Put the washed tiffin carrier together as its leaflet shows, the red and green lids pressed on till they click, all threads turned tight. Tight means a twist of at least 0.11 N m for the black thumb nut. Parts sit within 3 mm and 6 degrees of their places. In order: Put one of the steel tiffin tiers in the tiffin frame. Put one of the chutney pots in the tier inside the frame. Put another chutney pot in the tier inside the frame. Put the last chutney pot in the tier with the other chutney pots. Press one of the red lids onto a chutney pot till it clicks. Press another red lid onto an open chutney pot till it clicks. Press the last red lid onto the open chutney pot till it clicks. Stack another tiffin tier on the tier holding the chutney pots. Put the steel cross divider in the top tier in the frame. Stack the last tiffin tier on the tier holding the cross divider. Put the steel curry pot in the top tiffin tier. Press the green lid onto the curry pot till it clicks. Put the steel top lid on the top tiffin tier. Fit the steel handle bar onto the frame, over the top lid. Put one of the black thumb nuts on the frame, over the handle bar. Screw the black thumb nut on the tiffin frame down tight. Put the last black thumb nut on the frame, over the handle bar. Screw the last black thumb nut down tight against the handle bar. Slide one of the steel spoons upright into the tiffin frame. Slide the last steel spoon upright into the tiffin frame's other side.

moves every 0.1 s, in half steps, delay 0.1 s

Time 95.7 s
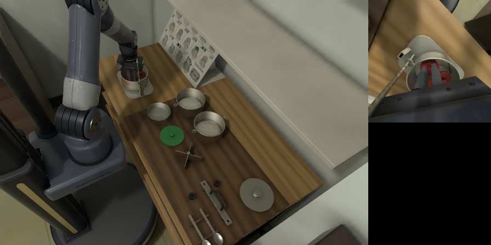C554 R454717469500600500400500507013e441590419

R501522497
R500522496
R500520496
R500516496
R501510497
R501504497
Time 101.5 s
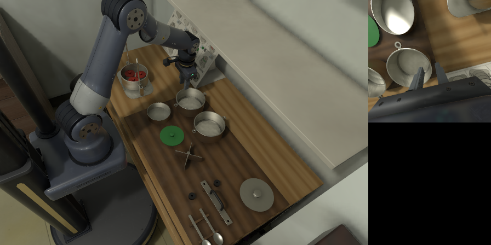C554 R515706452499600500451500587031e467592407

R499530498501496497500
R499536498
R499534498
R499532498
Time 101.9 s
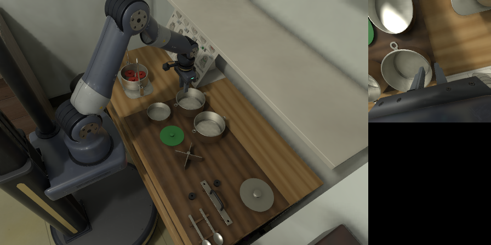C554 R514713452500600500449500586027e470595409

R499526498
R499514498
hold
hold
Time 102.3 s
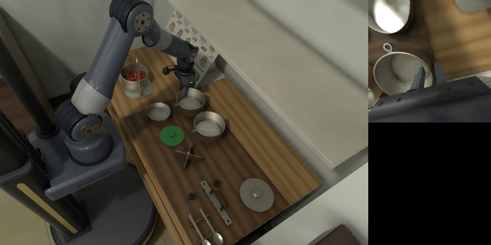C554 R514717452500600500449500586027e471596411

R499500498500500500474
hold
R499498498
hold
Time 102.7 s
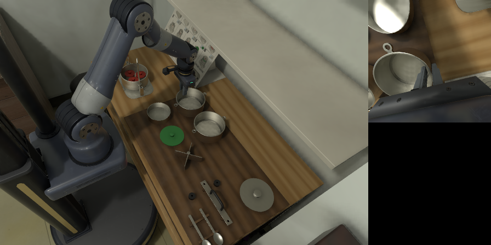C554 R514717452500600500449500586006e471596411

hold
hold
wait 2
R495484498500498500500
R488466497500494500500
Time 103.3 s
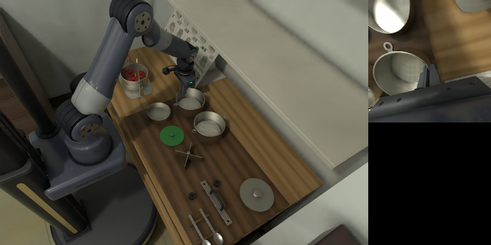C554 R514716452500600500449500586004e471596411

R472448493502486499500
R455436488500476500500
R440428486500470500500
R434426487500466500500
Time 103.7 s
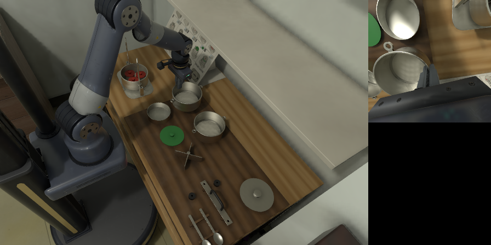C554 R507705451501600501438500578004e464590406

R434422487500464500500
R433422485498464501500
R433424485498464501500
R431424486500464500500
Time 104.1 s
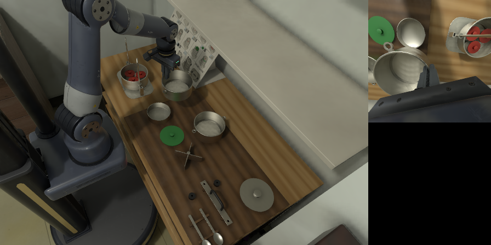C554 R492688448500600501419500559004e450580395

R432424488500466500500
R434424487498466501500
R431430490498464501500
R427438495500464500500
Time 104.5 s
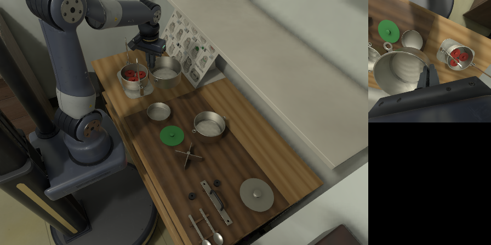C554 R477671446500600501406500535004e437575383

R420448500500464500500
R416460504500464500500
R413472512500464500500
R408480517501464502500
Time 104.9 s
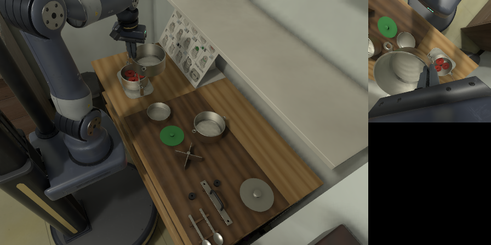C554 R459661446501600501400501508004e429574372

R404486521499466503500
R403488524498466501500
R402492526500464500500
R409498527501464502500
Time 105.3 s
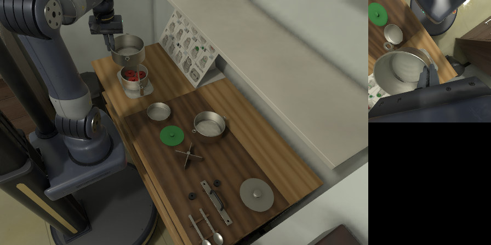C554 R438658451500600500402500481004e428574370

R426512539501466502500
R459530548501470502500
R505548553501478502500
R545556549
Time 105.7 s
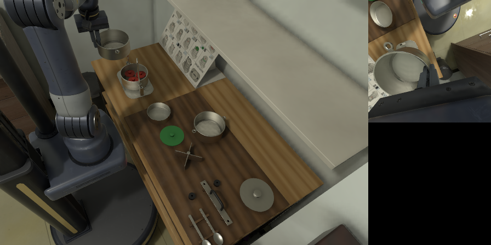C554 R425663460499600500409499458004e427574378

R562556544502498499500
R561548535
R547534524
R532522516
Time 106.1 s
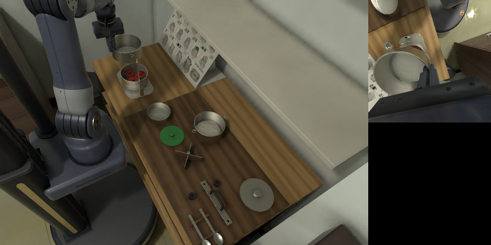C554 R438674469499600500410499455004e430577392

R517510508
hold
hold
hold
hold
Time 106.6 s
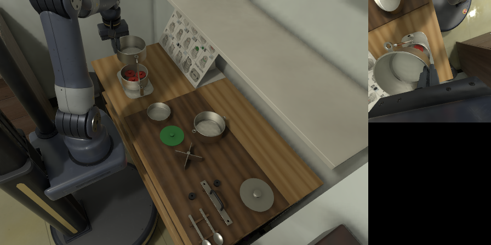C554 R440677471499600500410499456004e431578396

R501500497501498497500
R501504497501496497500
R500508496499496498500
R501508497
R499508498
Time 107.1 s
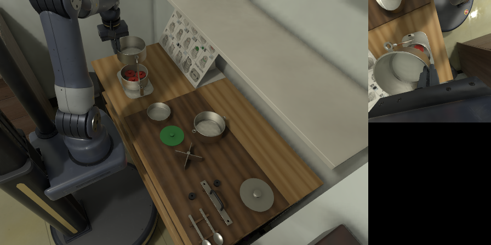C554 R440678470500600500411500454004e431578396

R499510498
R501508497
hold
hold
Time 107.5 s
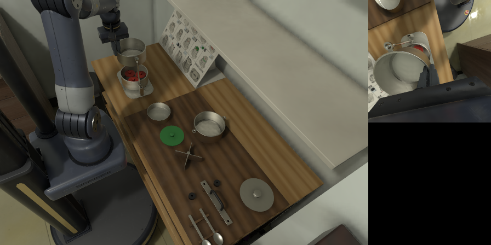C554 R440680470500600500411500454004e431578397

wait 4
R502498499
hold
hold
hold
R501514497
R501532497
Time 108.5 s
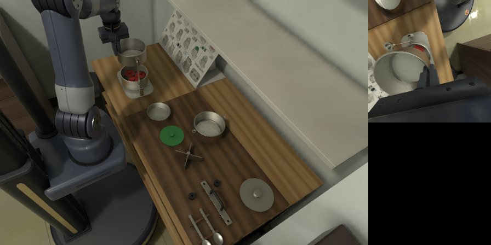C554 R441680471500600500411500454004e431578397

R501550497
R501560497
R502564499
R502560499
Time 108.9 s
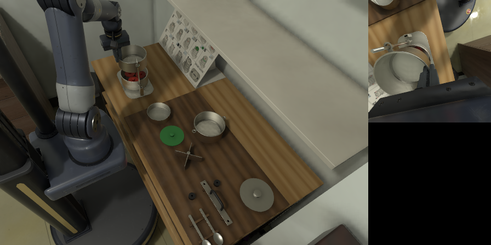C554 R441691470500600500411500454004e432580403

R501546497
R501532497
R501522497
R500514500
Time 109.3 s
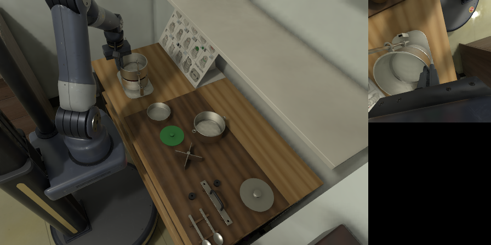C554 R441702470500600500411500454004e433583410

hold
R501502497
hold
hold
R501500497
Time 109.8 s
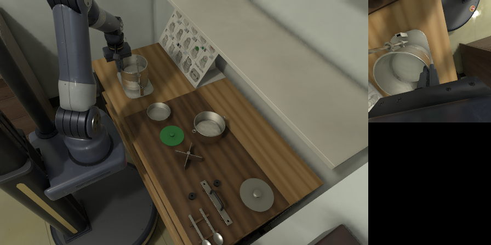C554 R441703470500600500411500453004e433584411

R501498497
hold
hold
R501498497500500500526
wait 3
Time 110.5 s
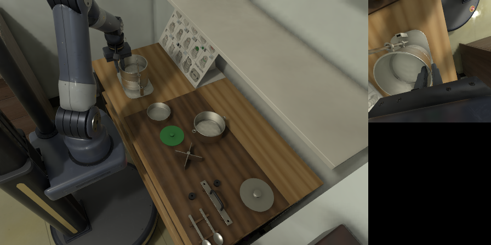C554 R441703470500600500411500453018e433584411

R500500500
hold
R501490497
R501472497
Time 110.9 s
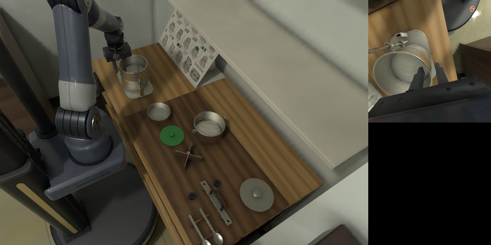C554 R441703470500600500412500453030e433584410

R501452497500502500500
R501436497500506500500
R516442477500510500500
R542468447500516500500
